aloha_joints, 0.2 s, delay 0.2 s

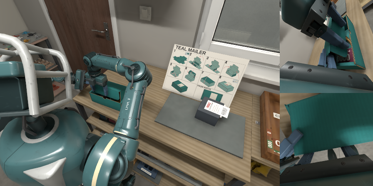R joints 115 -4 -104 78 120 -81 81, 408 101 115, -2 0 -100, -6 -100 0, 80. L joints 55 75 -60 121 118 -25 -106, 463 157 123, 47 -82 -31, -50 4 -86, 5. Torso joints 258. Base. Camera -87 -375 701, 66 30 -69, 39 -92 -2
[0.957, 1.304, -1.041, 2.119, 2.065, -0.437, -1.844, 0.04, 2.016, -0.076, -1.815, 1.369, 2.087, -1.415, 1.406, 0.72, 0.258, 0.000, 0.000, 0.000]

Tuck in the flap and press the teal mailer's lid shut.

[0.727, 1.325, -0.931, 2.158, 2.226, -0.283, -2.236, 0.00, 2.013, -0.061, -1.821, 1.446, 2.067, -1.379, 1.470, 0.72, 0.257, 0.000, 0.000, 0.000]
